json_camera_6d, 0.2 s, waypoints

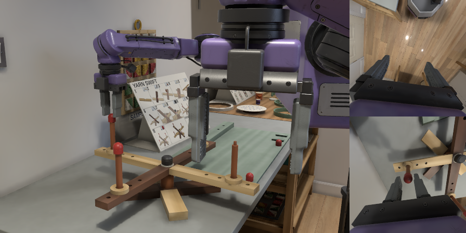R -199 -13 1162, 0 97 24, 85 13 -51, 34. L 77 41 403, -1 97 24, 95 8 -31, 94. Base. Camera 490, 0 -97 -24
{"right": {"position": [-0.199, -0.013, 1.162], "rotation": [0.528, -0.205, 0.824, 0.849, 0.132, -0.511], "gripper": 0.034}, "left": {"position": [0.077, 0.041, 0.403], "rotation": [0.320, -0.223, 0.921, 0.948, 0.081, -0.309], "gripper": 0.094}, "base": [0.000, 0.000, 0.000]}

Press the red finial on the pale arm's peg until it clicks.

{"right": {"position": [-0.198, -0.022, 1.160], "rotation": [0.528, -0.206, 0.824, 0.849, 0.131, -0.511], "gripper": 0.034}, "left": {"position": [0.077, 0.041, 0.403], "rotation": [0.320, -0.223, 0.921, 0.948, 0.081, -0.309], "gripper": 0.094}, "base": [0.000, 0.000, 0.000]}
